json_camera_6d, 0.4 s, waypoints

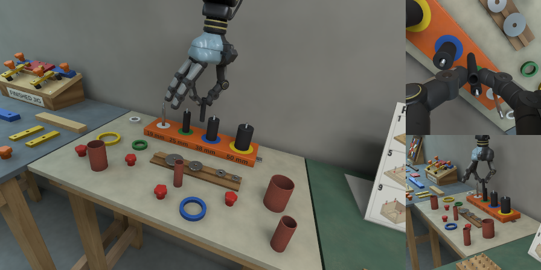R 4 -108 600, -15 87 46, -89 9 -45, 9, tips 0 -18 175, 30 100 175, 0 14 177, -30 98 175. Camera 384, 12 -86 -49
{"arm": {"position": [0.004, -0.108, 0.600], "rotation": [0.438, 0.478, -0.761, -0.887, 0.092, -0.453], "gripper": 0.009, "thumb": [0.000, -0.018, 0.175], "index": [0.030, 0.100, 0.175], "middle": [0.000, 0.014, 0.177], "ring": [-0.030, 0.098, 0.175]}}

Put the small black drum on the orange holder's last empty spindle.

{"arm": {"position": [-0.123, -0.193, 0.659], "rotation": [0.428, 0.487, -0.761, -0.891, 0.085, -0.446], "gripper": 0.000, "thumb": [0.000, -0.008, 0.171], "index": [0.030, 0.099, 0.175], "middle": [0.000, -0.002, 0.170], "ring": [-0.030, 0.098, 0.175]}}
